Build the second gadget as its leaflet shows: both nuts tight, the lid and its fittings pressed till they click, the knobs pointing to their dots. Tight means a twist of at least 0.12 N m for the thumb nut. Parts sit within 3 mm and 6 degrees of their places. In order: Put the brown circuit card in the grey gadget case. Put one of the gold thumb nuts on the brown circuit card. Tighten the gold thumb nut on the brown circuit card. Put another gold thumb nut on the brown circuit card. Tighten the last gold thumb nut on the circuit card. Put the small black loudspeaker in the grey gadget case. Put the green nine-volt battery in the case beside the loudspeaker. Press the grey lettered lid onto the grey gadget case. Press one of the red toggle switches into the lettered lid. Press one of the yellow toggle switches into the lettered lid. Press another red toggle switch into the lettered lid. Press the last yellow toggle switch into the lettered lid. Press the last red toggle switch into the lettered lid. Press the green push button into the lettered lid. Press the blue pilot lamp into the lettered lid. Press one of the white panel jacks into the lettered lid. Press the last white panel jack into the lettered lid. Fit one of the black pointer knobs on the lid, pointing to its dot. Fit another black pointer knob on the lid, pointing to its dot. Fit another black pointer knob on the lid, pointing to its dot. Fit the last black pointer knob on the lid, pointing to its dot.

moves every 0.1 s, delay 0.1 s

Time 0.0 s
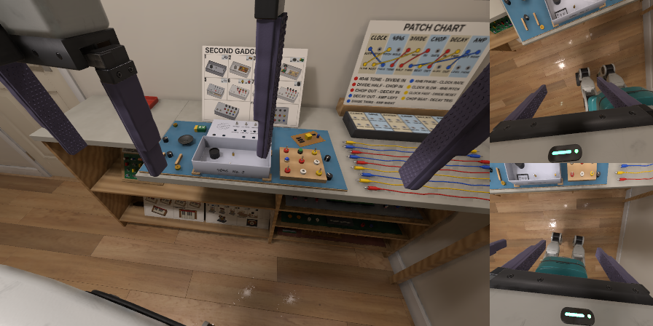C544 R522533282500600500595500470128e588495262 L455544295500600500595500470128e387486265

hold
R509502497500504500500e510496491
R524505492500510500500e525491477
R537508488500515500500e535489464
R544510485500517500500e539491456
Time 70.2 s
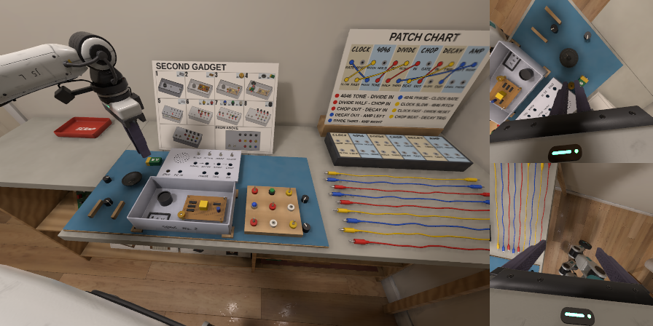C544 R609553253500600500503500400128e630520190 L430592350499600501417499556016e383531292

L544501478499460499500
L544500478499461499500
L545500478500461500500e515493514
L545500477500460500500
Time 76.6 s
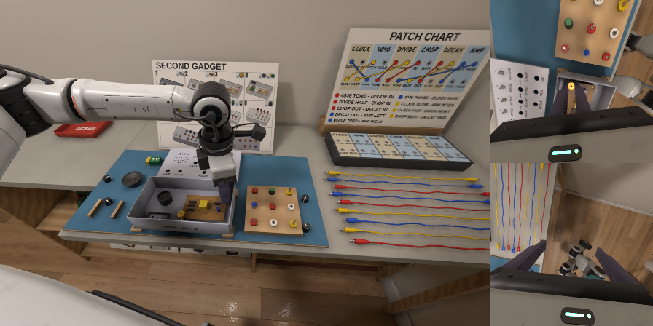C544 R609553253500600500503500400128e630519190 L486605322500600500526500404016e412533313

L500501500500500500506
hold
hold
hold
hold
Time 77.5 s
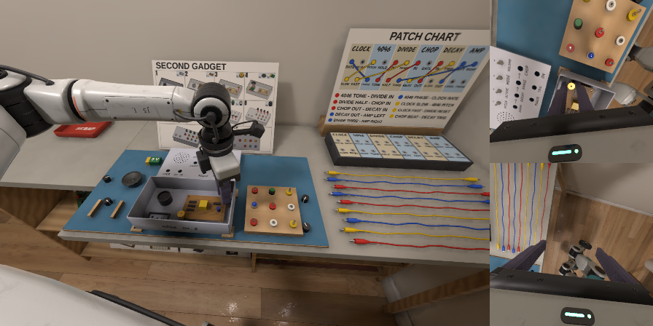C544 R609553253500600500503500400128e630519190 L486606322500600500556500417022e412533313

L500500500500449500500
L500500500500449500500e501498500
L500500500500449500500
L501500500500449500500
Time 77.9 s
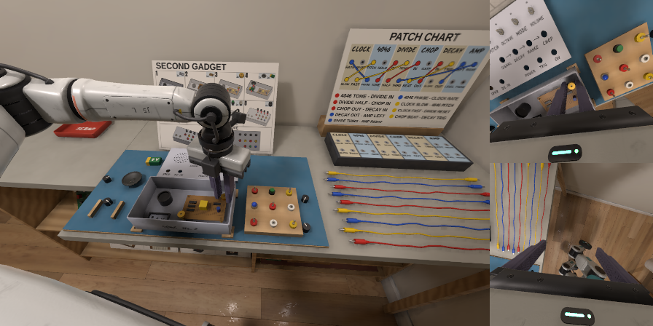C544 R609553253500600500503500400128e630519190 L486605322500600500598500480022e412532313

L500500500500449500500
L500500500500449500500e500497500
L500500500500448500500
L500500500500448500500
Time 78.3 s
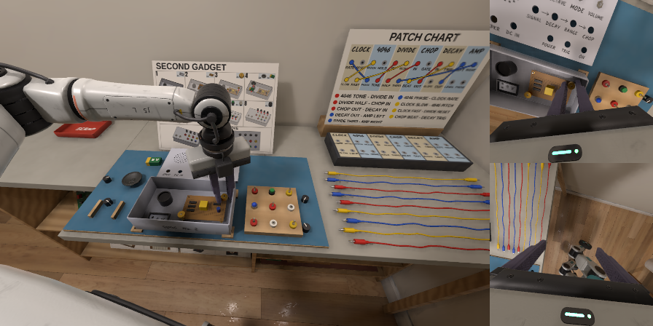C544 R609553253500600500503500400128e630520190 L486606322499600500583501556022e412532313

L500500500500449500500
L500500500501449500500
L500500500501449500500e498496499
L500500500500449499500
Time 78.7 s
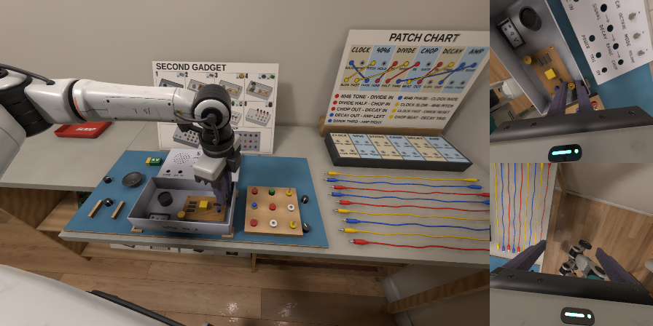C544 R609553253500600500503500400128e630520190 L486606322499600500529500596022e412532313

L500499500500449500500
L500500500500449500500
L500500500500449500500
L500500500500449500500
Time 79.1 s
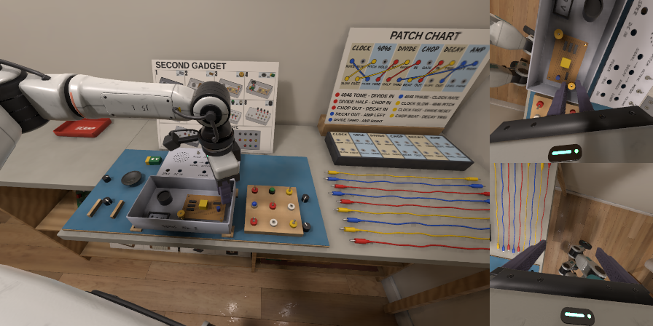C544 R609552253500600500503500400128e630519190 L486605322500600500453500588022e412530313

L500500500500449500500e500497500
L500500500500449500500
L500500500500449500500
L500501500500449500500
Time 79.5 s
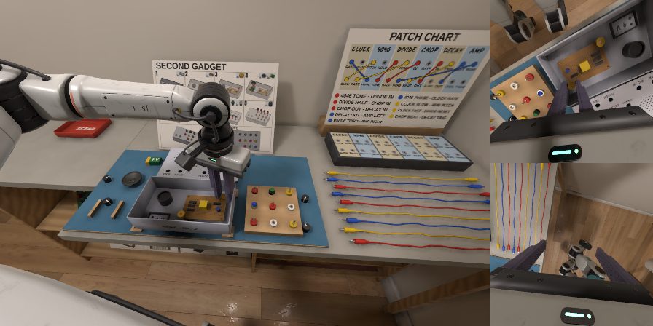C544 R609553253500600500503500400128e630519190 L486605322500600500402500521022e412531313

L500500500500449500500e501497500
L500500500500449500500
L500500500500449500500
L500500500500448500500
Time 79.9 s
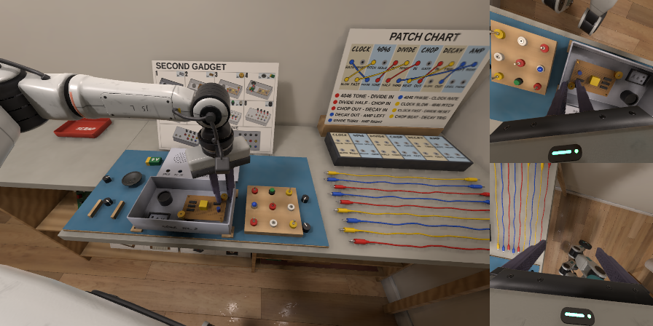C544 R609553253500600500503500400128e630519190 L486606322500600500416500446022e412530312

L500500500500448500500
L500500500500449500500e501497500
L500500500500453500500
L500500500500471500500
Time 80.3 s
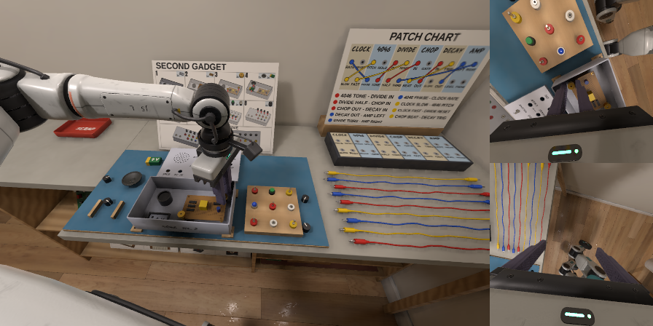C544 R609553253500600500503500400128e630519190 L486606322500600500477500403022e412529312

L500500500500490500500
hold
hold
L500500500500500500478
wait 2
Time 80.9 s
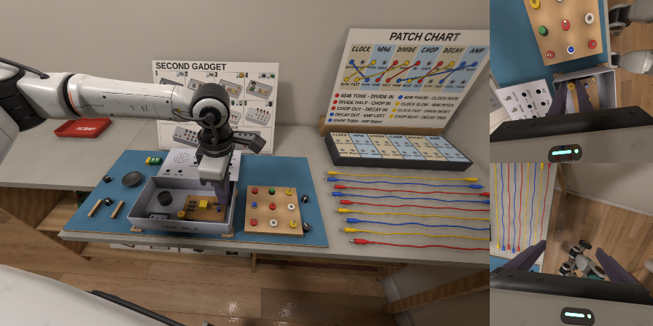C544 R609553253500600500503500400128e630519190 L486606322500600500486500401022e412530312

hold
hold
hold
L500500500500504500500
L500500500500522500500
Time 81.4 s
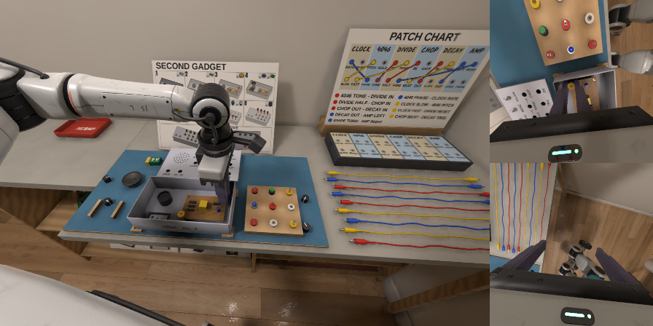C544 R609553253500600500503500400128e630519190 L486606322500600500484500401017e412530312

L500500500500541500500
L500500500500549500500
L500500500500551500500e501498500
L500500500500551500500
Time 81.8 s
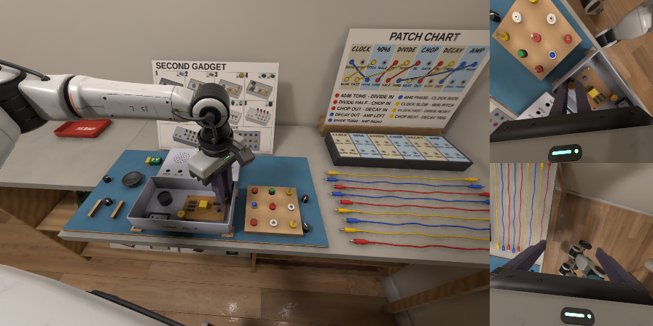C544 R609553253500600500503500400128e630519190 L486605322500600500424500435017e412530312

L500500500500551500500
L500500500500551500500
L500500500500551500500
L500500500500552500500e500498500
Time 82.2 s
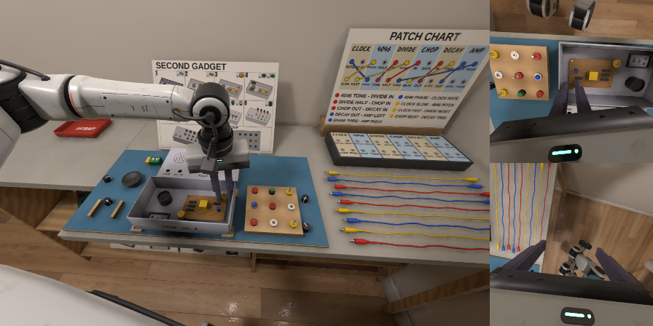C544 R609553253500600500503500400128e630519190 L486605322500600500400500507017e412531312

L500500500500552500500
L500500500500551500500
L500500500501551500500
L500500500501551500500
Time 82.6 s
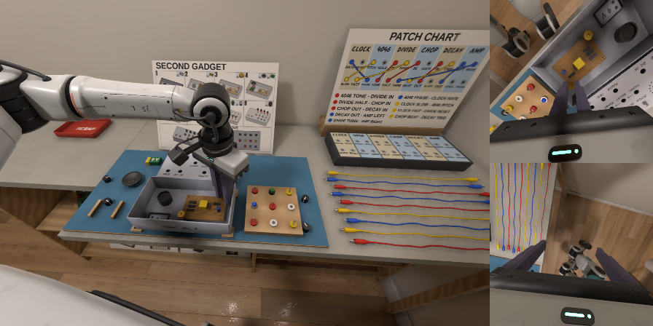C544 R609553253500600500503500400128e630519190 L486606322500600500434500575017e412531312

L500500500500551500500
L500500500500551500500e501498500
L500500500500551500500
L500500500500552500500
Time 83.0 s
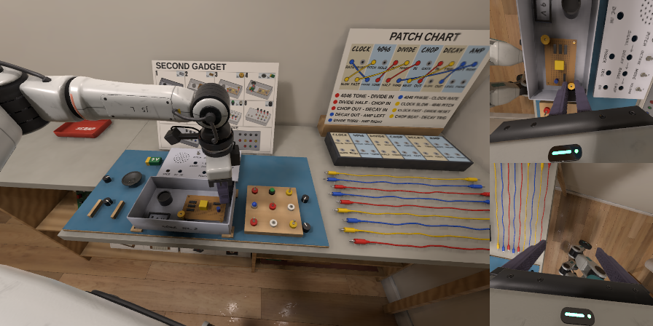C544 R609553253500600500503500400128e630519190 L486606322500600500506500600017e412531312

L500500500500552500500
L500500500500551500500
L500500500500551500500
L500500500500551500500e500498500
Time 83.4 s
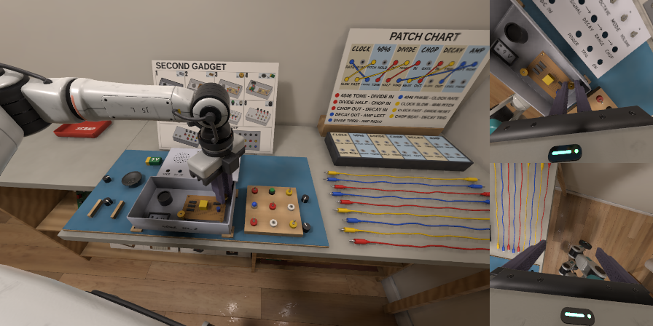C544 R609553253500600500503500400128e630519190 L486606322500600500575500566017e411532312

L500499500500551500500
L500499500500551500500
L500500500500551500500
L500500500500551500500
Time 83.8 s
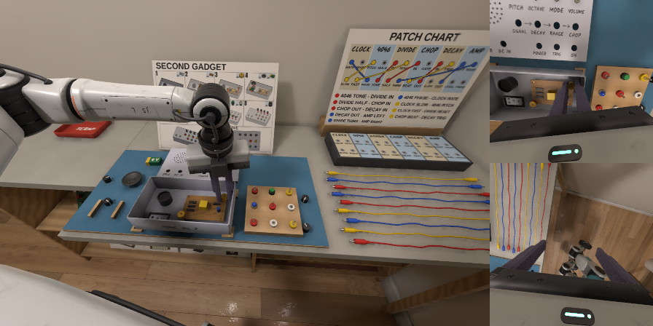C544 R609553253500600500503500400128e630520190 L486606322500600500600500504017e412532312

L500499500500552500500e500498500
L500499500500552500500
L501499500500551500500
L501500500500551500500
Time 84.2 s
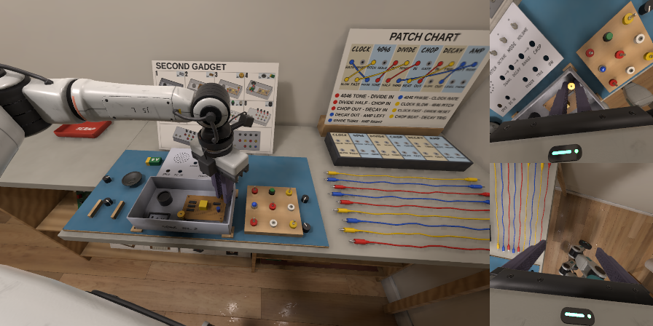C544 R609553253500600500503500400128e630519190 L486606322500600500573500432017e412532312

L500500500501548500500
L500499500500530499500
L500499500500510500500e500497500
hold
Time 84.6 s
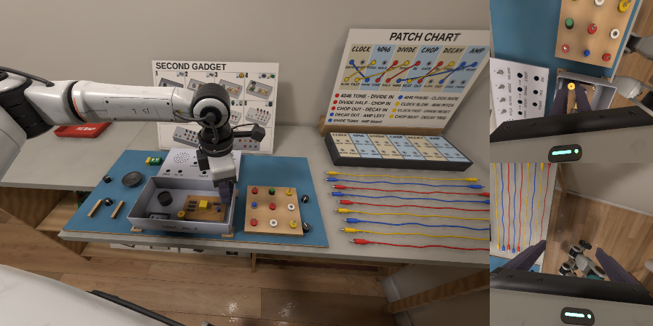C544 R609553253500600500503500400128e630520190 L486606322500600500526500404017e412533313

hold
L500500500500500500514
L500500500500500500505
hold
hold
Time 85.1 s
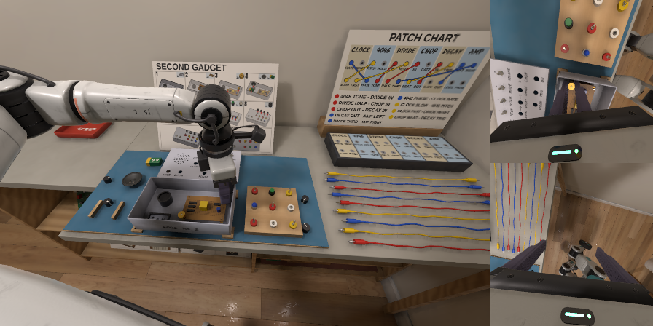C544 R609554253500600500503500400128e630520190 L486606322500600500526500403017e412533313

hold
hold
L500500500500496500500
L500500500500478500500
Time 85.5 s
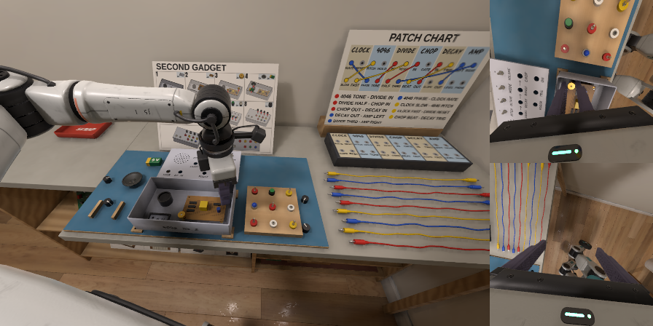C544 R609554253500600500503500400128e630520190 L486606322500600500529500404022e412533313

L500500500500459500500
L500500500500451500500
L500500500500449500500e498496499
L500500500500448500500
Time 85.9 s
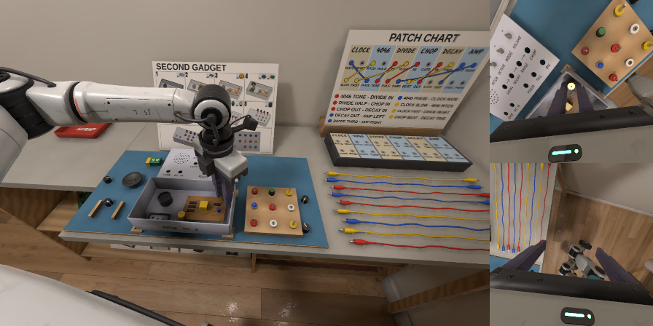C544 R609553253500600500503500400128e630520190 L486606322500600500577500436022e412533313

L500499499500449500500
L500499500500449500500
L500501500500449500500
L500501500500449500500
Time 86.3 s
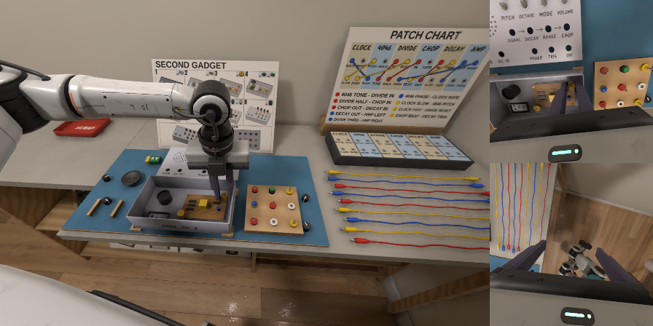C544 R609552253500600500503500400128e630519190 L486604322500600500598500519022e412531313

L500500500500449500500e499497500
L500500500500449499500
L500500500500449500500
L500500500500448500500
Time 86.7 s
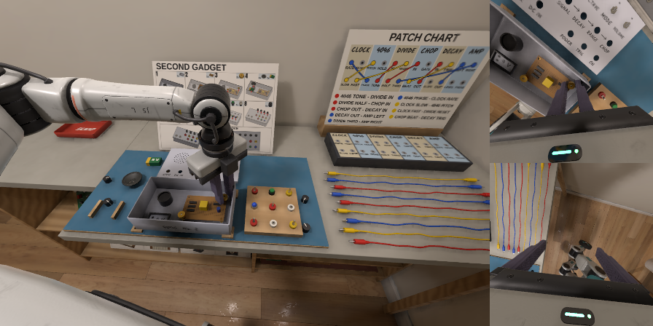C544 R609553253500600500503500400128e630520190 L486606322500600500556500583022e412532313

L501500500500448500500
L500500500500449500500e501497500
L500500500500449500500
L500500500500449500500
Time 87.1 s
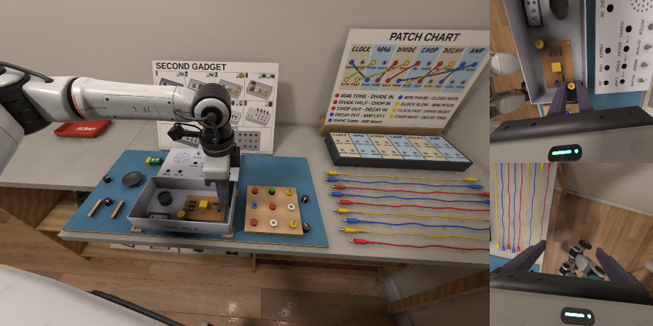C544 R609553253500600500503500400128e630519190 L486605322500600500481500598022e412531313

L500500500500449500500
L500500500500449500500
L500500500500449500500e498495499
L500500500500449500500
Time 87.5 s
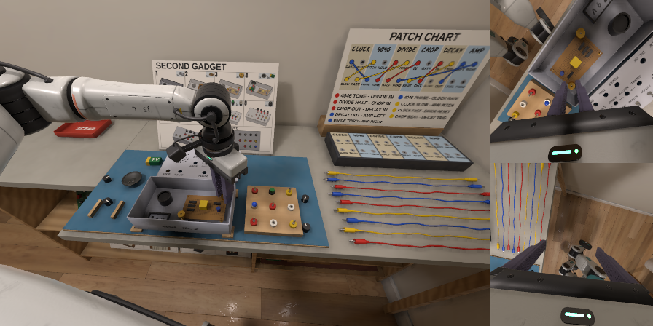C544 R609553253500600500503500400128e630519190 L486605322500600500417500556022e412530312

L500499500500449500500
L500500500500449500500
L500500500500449500500
L500500500500449500500
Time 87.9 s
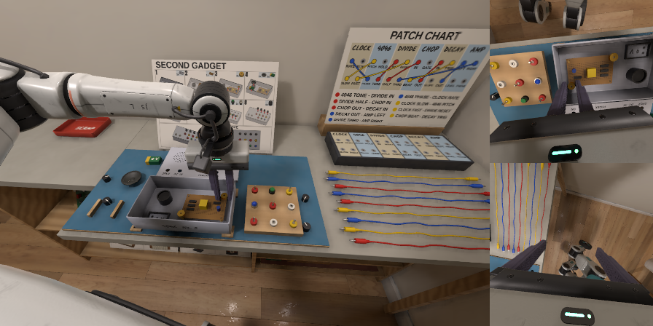C544 R609552253500600500503500400128e630519190 L486605322500600500400500492022e412530312

L500500500500449501500
L500500500500449501500e502497501
L500500500500449500500
L500500500500449500500
